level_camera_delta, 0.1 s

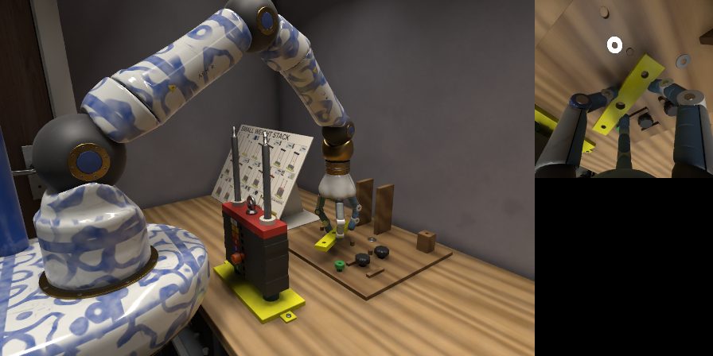R 162 368 792, 1 100 0, 84 -1 -54, 53, tips 0 -17 148, 38 24 146, -35 21 146. Base. Camera 431, -1 28 96, 100 3 0

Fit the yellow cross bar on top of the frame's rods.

R474458487499482502485t501526485i490479495m502483497 B500500500
